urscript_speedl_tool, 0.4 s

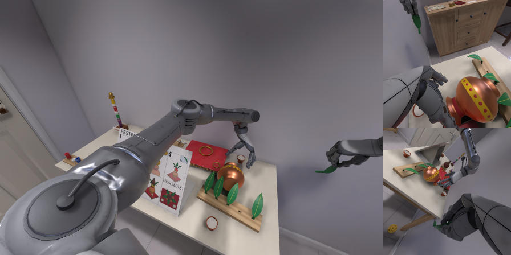R 595 462 413, 13 97 21, -84 -1 55, 0, tips 17 43 134, 25 56 134, 6 59 134, -11 55 132. L 240 572 541, -42 88 -21, -87 -33 36, 104, tips 9 10 133, 25 -112 135, 6 -113 135, -11 -113 131. Base. Head 38 34. Camera 1410, 0 56 83, 100 0 0

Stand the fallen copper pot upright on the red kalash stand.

speedl(in_tool([0.001, 0.001, -0.002, 0.00, 0.00, 0.00]), a=5) # right
rq_move(255) # right
set_thumb([0.000, 0.000, 0.000]) # right
set_index([0.000, 0.000, 0.000]) # right
set_middle([0.000, 0.000, 0.000]) # right
set_ring([0.000, 0.000, 0.000]) # right
speedl(in_tool([-0.011, -0.009, 0.026, 0.00, 0.01, 0.00]), a=5) # left
rq_move(0) # left
set_thumb([0.000, 0.000, 0.000]) # left
set_index([0.000, 0.000, 0.000]) # left
set_middle([0.000, 0.000, 0.000]) # left
set_ring([0.000, 0.000, 0.000]) # left
set_base([0.000, 0.000, 0.000])
set_head([0.00, 0.00])
